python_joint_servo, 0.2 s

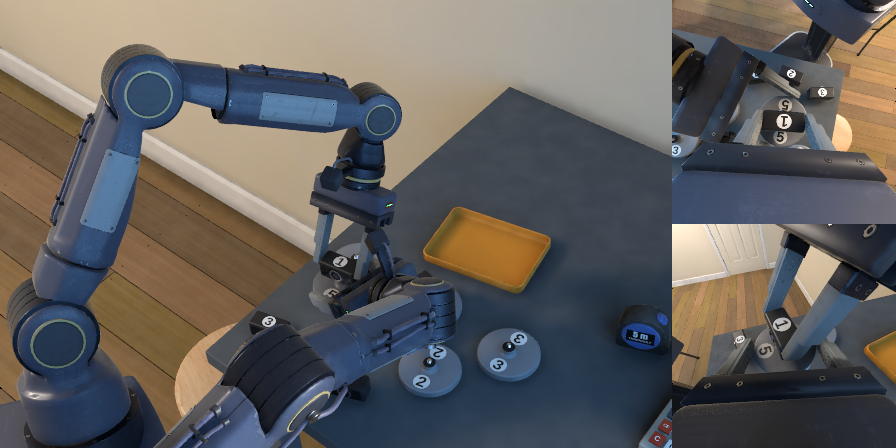R joints -29 70 1 62 50 62 68, 459 260 968, -37 79 -48, 91 42 0, 89. L joints 12 34 2 77 -3 89 -141, 457 266 1005, -36 -35 -87, -70 71 0, 59. Torso joints 524. Camera 357 -824 2162, 7 71 -70, 97 -20 -11
right.servo_j([-0.500, 1.221, 0.016, 1.091, 0.869, 1.087, 1.191])
right.gripper.move(0.089)
left.servo_j([0.209, 0.600, 0.034, 1.342, -0.052, 1.560, -2.462])
left.gripper.move(0.059)
torso.move(0.524)

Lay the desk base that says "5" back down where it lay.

right.servo_j([-0.499, 1.219, 0.017, 1.093, 0.871, 1.087, 1.190])
right.gripper.move(0.073)
left.servo_j([0.243, 0.524, -0.002, 1.439, 0.064, 1.428, -2.257])
left.gripper.move(0.047)
